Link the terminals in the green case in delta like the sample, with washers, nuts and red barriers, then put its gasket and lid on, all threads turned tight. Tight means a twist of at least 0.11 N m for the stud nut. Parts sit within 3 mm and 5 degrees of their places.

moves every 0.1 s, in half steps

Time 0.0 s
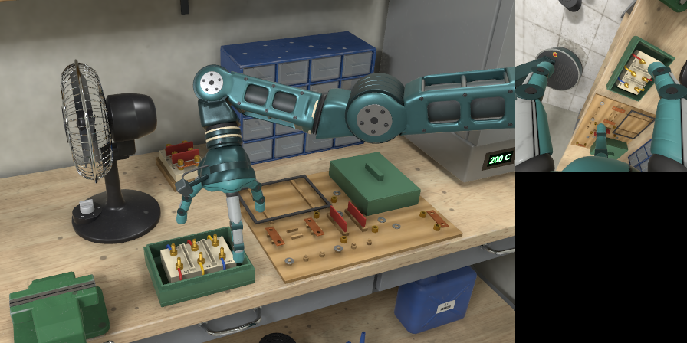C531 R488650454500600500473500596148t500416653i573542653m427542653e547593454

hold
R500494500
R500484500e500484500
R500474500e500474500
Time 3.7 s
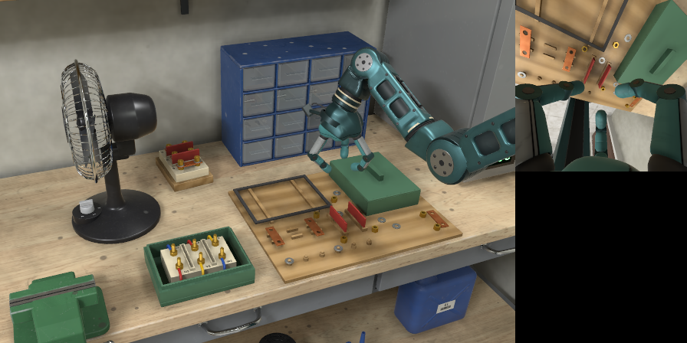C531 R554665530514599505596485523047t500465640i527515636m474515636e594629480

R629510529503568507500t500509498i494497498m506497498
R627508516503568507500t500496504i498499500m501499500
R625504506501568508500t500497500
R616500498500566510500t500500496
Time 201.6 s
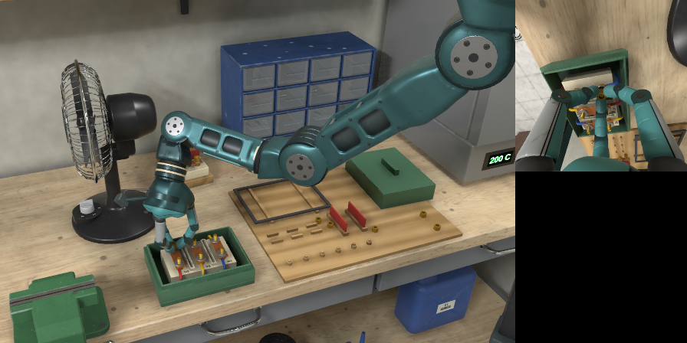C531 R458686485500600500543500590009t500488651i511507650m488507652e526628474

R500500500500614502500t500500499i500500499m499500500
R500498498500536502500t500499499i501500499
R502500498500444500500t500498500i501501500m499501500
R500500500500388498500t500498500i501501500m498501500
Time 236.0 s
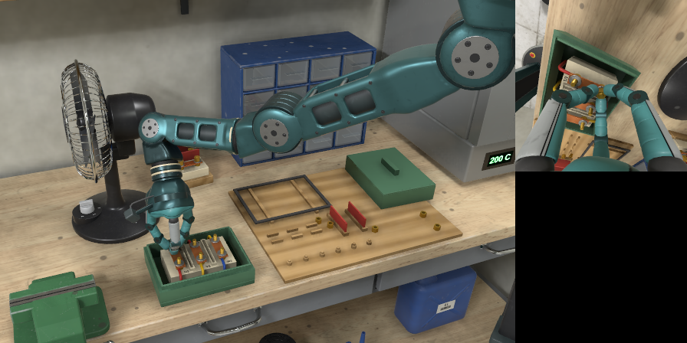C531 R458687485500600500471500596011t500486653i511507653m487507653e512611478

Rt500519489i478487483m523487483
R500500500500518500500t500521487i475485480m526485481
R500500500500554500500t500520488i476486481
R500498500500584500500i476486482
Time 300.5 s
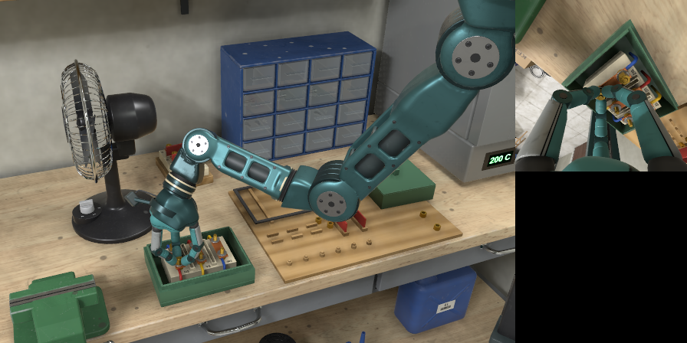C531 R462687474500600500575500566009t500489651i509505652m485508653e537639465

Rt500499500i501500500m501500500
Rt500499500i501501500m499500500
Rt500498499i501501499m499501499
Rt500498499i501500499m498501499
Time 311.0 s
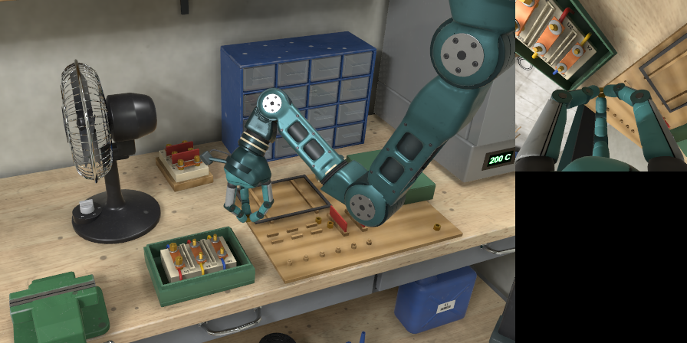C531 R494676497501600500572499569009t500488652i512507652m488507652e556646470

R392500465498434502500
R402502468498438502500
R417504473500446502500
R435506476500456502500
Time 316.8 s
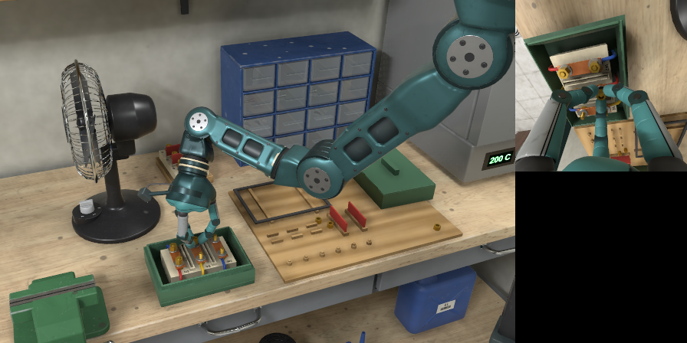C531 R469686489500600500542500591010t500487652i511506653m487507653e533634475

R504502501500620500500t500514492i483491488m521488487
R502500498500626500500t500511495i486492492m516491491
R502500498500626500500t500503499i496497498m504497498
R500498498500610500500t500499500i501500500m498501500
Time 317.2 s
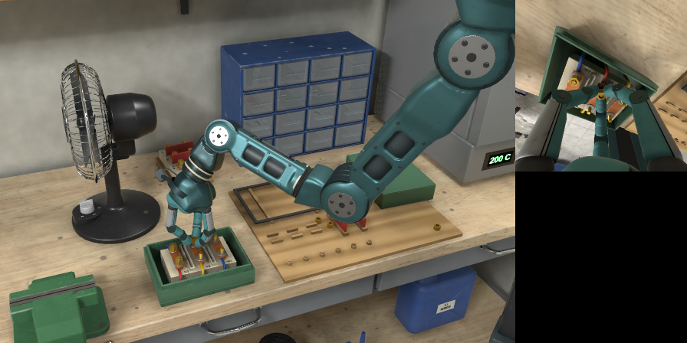C531 R469686489500600500597500526010t500487652i511507653m488507653e544642468

R500498498500528500500t500498500i501501500m497502500
R500500498502438500500t500498500i502501500
R502502500502386500500t500497500i501501500m497502501
R500500502500374500500t500501500i499499499m503499500
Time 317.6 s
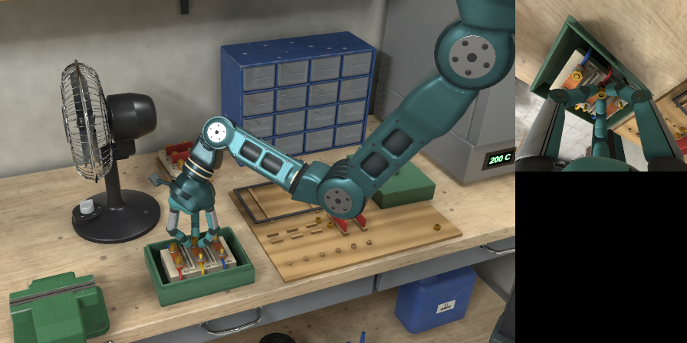C531 R469686489500600501578499563017t500484652i514508653m485509653e542640469

R498500502498374500500t500501500m505497500
R498498502498382502500t500501500i499499499
R498498500498424502500t500499500
R498498500500478500500t500506498i493496497m507496496
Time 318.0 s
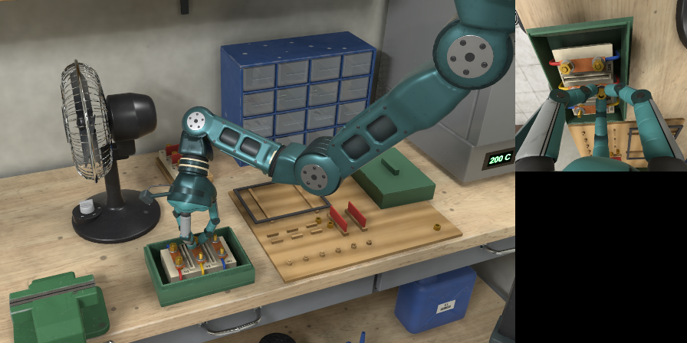C531 R469686489500600499522501597013t500485653i513508652m488507654e532632475

R500500500502544498500t500512494i486492492m514492490
R500500500502594500500t500515492i481489488m520489486
R500500500500620500500t500509495i488493493m514492491
R500498500500626502500t500507497i491495495m511494494
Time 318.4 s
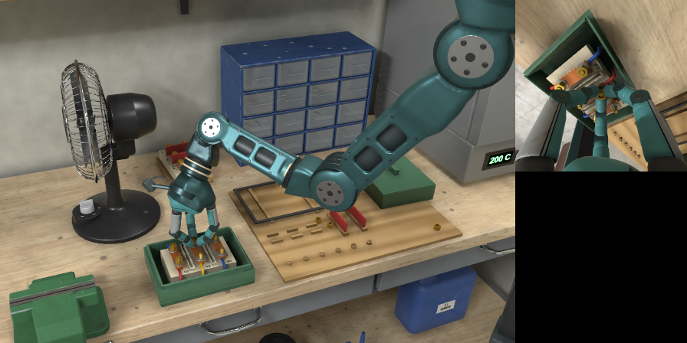C531 R469686489501600500577499564009t500488651i511506651m489506652e539638471

R500498500500626500500t500502499i497498498m504498498
R500498498500610502500t500499500i501500500m499500500
R500498498500526502500t500499500i501501500m499501500
R500500498500436500500t500498500i501501500m499501500
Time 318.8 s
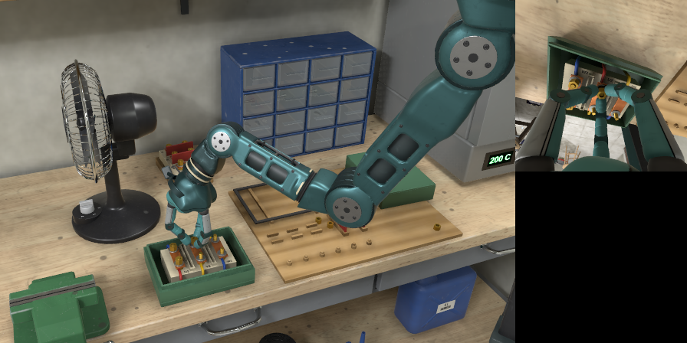C531 R469686489500600500597500525013t500486652i514508652m488507653e545643466

R500500502500386498500t500498500i501501500m498501500
R500500502500376500500m503498500
R498500500500374502500m505497500
R498500500498382502500t500499500m501499499
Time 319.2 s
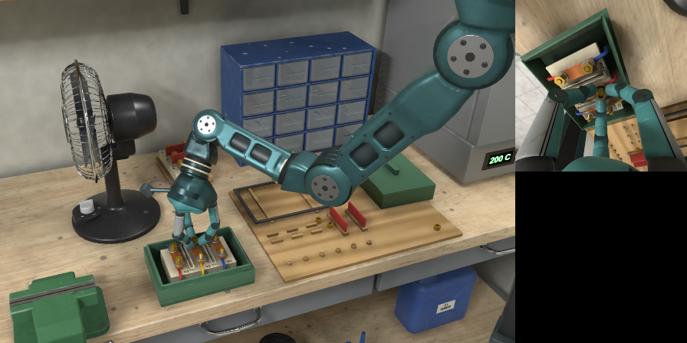C531 R469686489500600501544500590014t500484652i514508652m488507654e537636473

R498498500498424500500t500505498i493496497m507496495
R498498500498478500500t500511495i486492492m514492490
R500500500500544498500t500514493i483490489m519489487
R500498500500594500500i484491490
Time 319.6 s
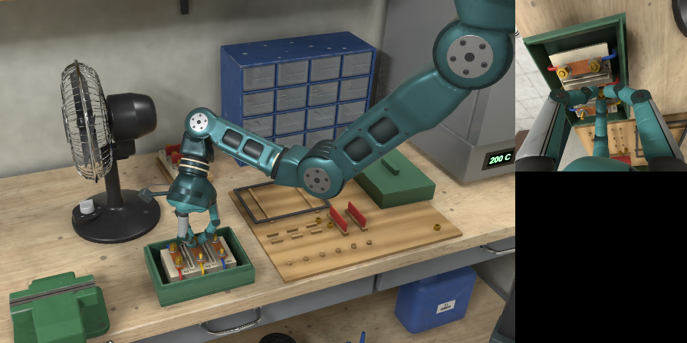C531 R469686489501600500543500590009t500487650i511506650m489506652e533634475

R500498500502620500500t500508496i488493493m515491491
R500498500500616500500t500510495i486492492m517490489
R500498498500576502500i485492491m518490489
R500498500500532502500
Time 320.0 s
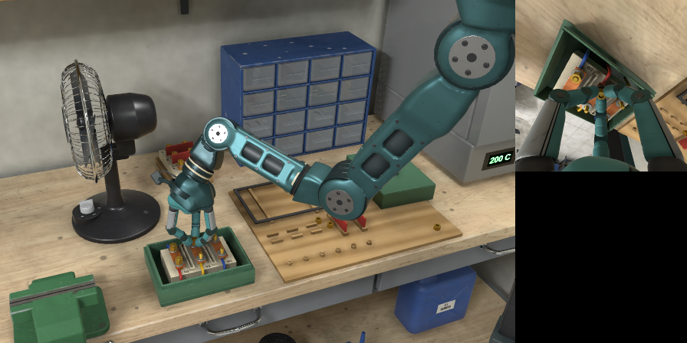C531 R469686489500600500589500545009t500487650i511507651m489506652e543641469

Rt500508496i487493493m515492491
Rt500507497i489494494m513493492
R500498498500506500500t500505498i493496496m509495495
R500498500500548498500t500502499i497499498m503498498
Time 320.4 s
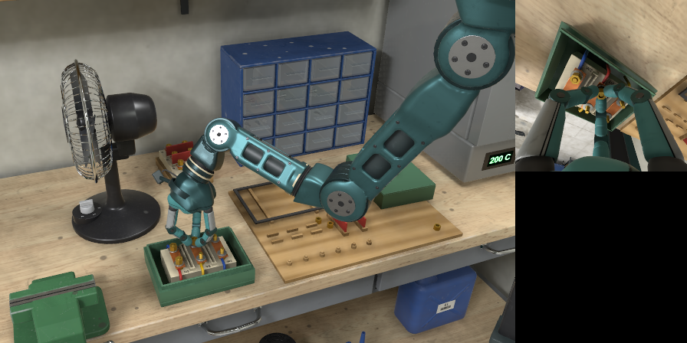C531 R469686489500600500591500540010t500487651i512507651m489506652e543641468

R500498500500578500500t500500499i500500499m499500500
R500500498502522500500t500499500i501500500
R500500498502436500500t500498500i501501500m499500500
R500500500500386500500t500498500i501501500m499501500
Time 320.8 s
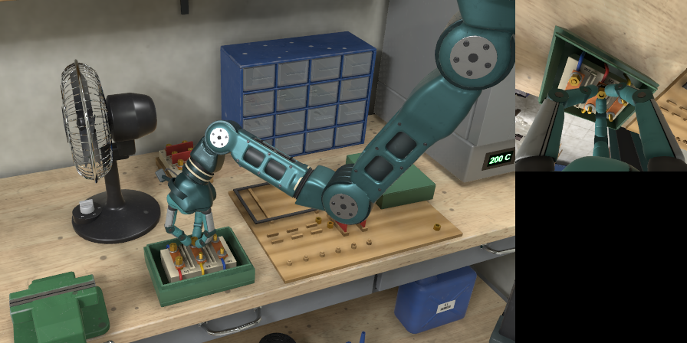C531 R469686489500600501590499544014t500485651i514508651m487507652e544642467

R500500502498376500500t500497501i502501501m502499500
R498500502498374500500t500497501i502501501m504498500
R498500502498382500500i502501501m502499500
R498498498498424500500t500504498i495497497m506496496
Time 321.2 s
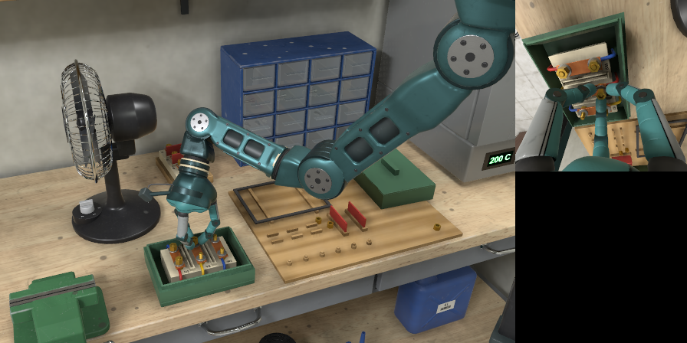C531 R469686489500600500528500596017t500482652i516509652m488507653e533634475

R500498498500478500500t500510496i487493493m513492491
R500500500500544500500t500514494i482490490m519489488
R500500502500594500500t500510495m517490488
R500498500500620500500t500506497i489494494m515492491
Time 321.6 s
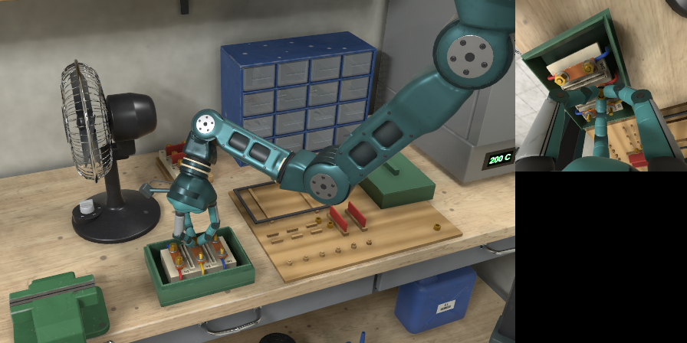C531 R469686489500600500561500579009t500487650i511506650m489506652e536636473

R500498500502626500500t500505497i491495495m512493493
R500498500502626500500t500502499i497498498m504498498
R500498500500608502500t500499500i500500499m499500500
R500498500500526502500i501501500m499501500
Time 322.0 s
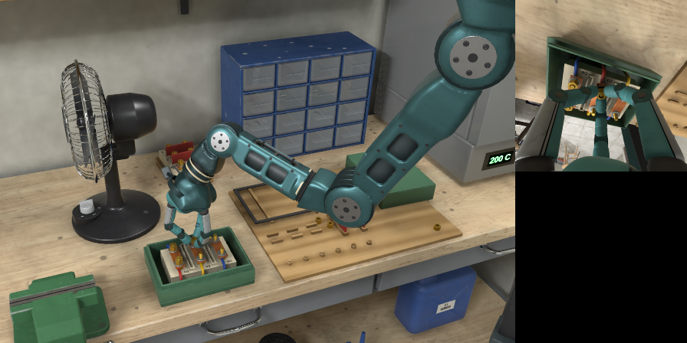C531 R469686489500600500599500513012t500486650i513507650m488507652e545643466

R500500498500436500500t500499500i501501500m499501500
R500500500500386500500t500499500
R500500502500376500500t500496502i504502502m502499500
R498500500500374500500t500496502m504498500
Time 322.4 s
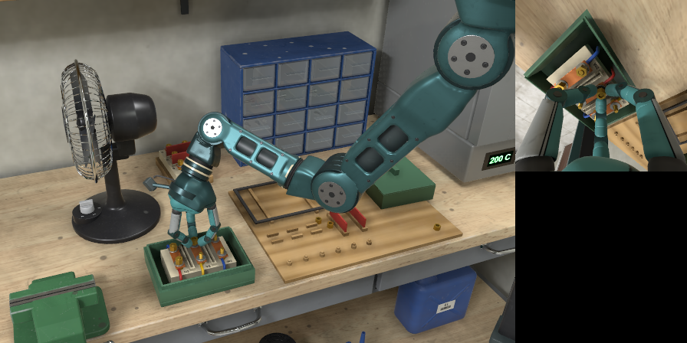C531 R469686489500600501563499578016t500483651i515509651m487507653e540639471

R498500500498382500500t500502500i497498499m506496497
R498498498498424500500t500509496i488493494m513493492
R500498500498478500500t500514493i482490489m518490487
R498500500500544500500i486492491m517490488
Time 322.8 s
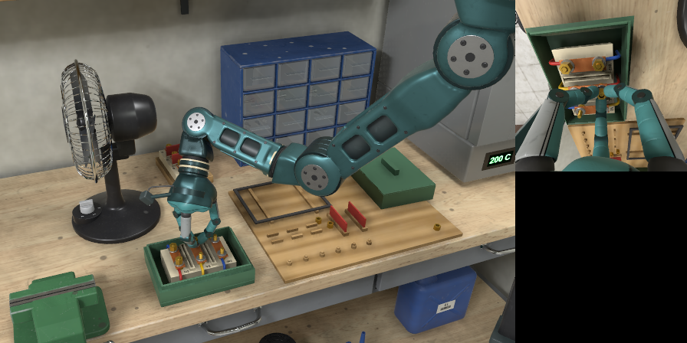C531 R469686489500600500527500596009t500487650i512507650m490506651e532633475

R498498500500594500500t500508496
R500498500502620500500t500503498i493496496m511494493
R500498500502626500500t500503499i494496497m509495495
R500498500500626500500t500501499i498499499m503498498
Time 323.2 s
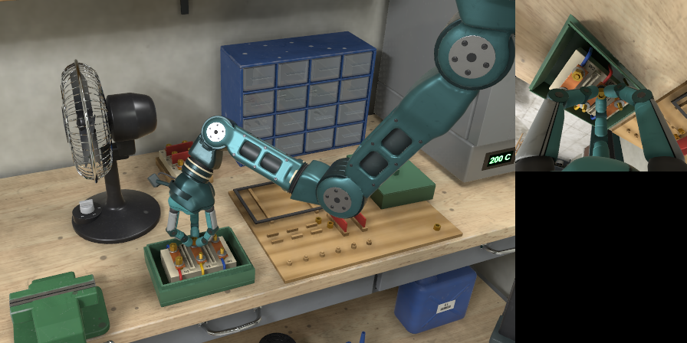C531 R469686489501600500589499545010t500486650i512507650m489506651e542640469

R498498500500610502500t500501500i500500499m499500500
R500498500500526502500t500499500i501500500m499501500
R500498500500436500500
R500500502500386500500
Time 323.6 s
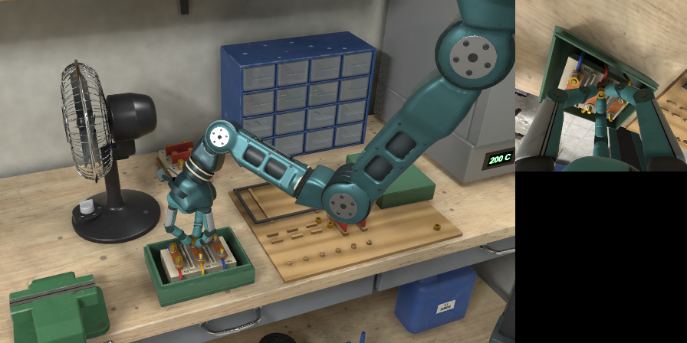C531 R469686489500600500590500544013t500485650i514508650m488507652e544642467

R500502502500376500500t500496502i502501502m501499501
R500502500500374500500t500499501i500500501m504498499
R500500500498382500500t500506498i492495496m511494494
R498498498498422500500t500513494i485491491m517490489
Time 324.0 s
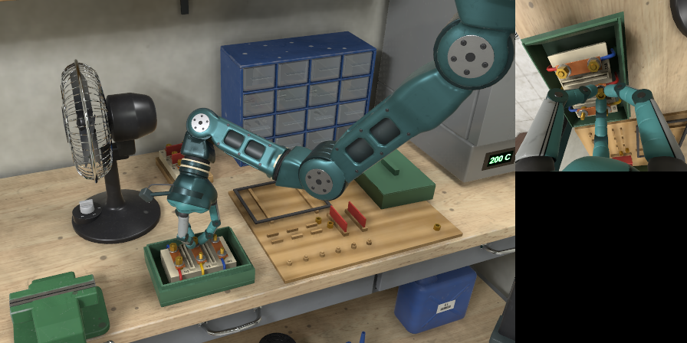C531 R469686489500600500528500596010t500486651i512507650m489506652e534634474

R498498498498476500500i486492491m517490488
R498498498500544498500t500511495i486492492m518490489
R500498500500594498500
R500496498500620500500
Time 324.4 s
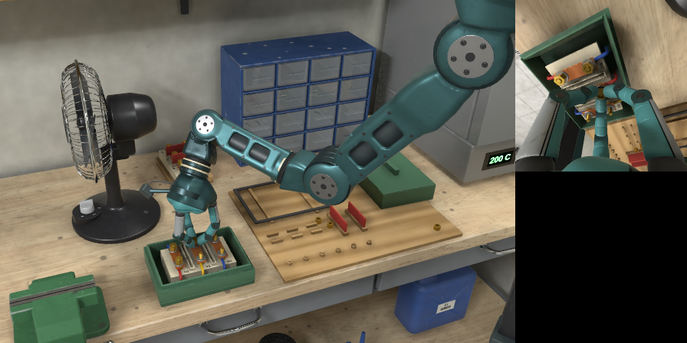C531 R469687489501600500560499580009t500487651i511506650m490506651e536636473

R500498498500626502500t500508496i490494494m513492492
R500498500500626502500t500503499i496498498m504497498
R498498500500610502500t500499500i500500499m499500500
R498498498500528500500t500499500i501501500m499501500
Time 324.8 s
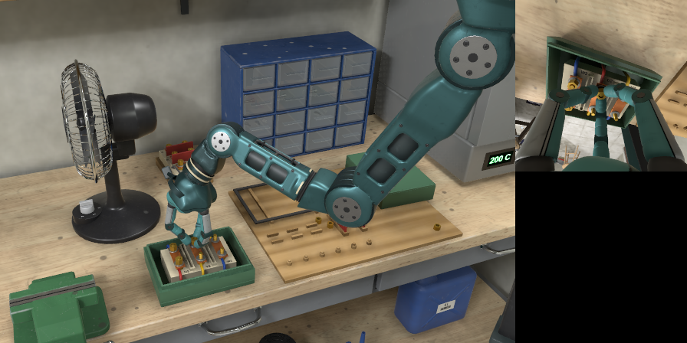C531 R469686489500600500599500513012t500486651i513507650m488507652e545643466

R500500498500436500500t500498499i501501499m499501499
R500500502500386500500i500500499
R500500502500374500500t500500502i503502502m501499501
R498500500500374500500i504502502m500500501
